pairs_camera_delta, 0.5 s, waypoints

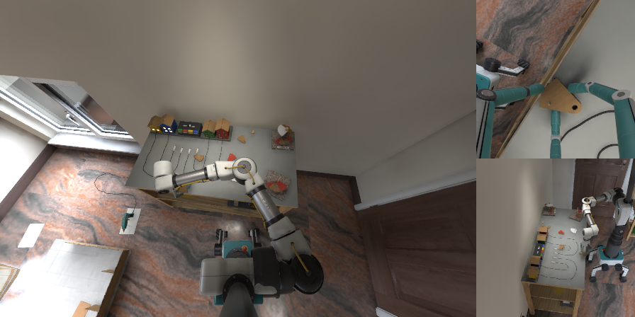R -337 189 975, 0 46 89, 8 -88 46, 43, tips 0 -27 200, 24 14 200, -24 14 200. Base. Camera 965, 0 -46 -89

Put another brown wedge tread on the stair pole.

position x=+11 y=-13 z=-24 rotation rx=+0.0 ry=-0.4 rz=-0.9 grip=-18 thumb thumb_x=+0 thumb_y=+9 thumb_z=-3 index index_x=-14 index_y=-9 index_z=-5 middle middle_x=+15 middle_y=-7 middle_z=-4
